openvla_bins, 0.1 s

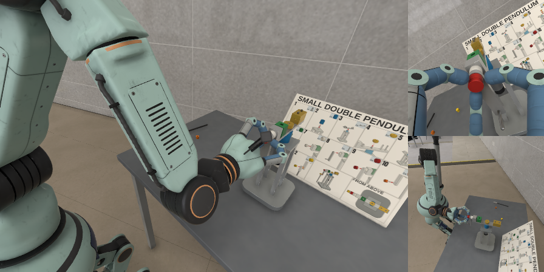R 155 5 459, 71 -37 60, 32 93 19, 23, tips 0 -19 133, 18 10 132, -17 10 132. Base. Camera 529, 4 -83 -56

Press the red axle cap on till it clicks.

128 128 128 128 128 128 29 128 128 128 127 128 128 129 128 128 128 128 128
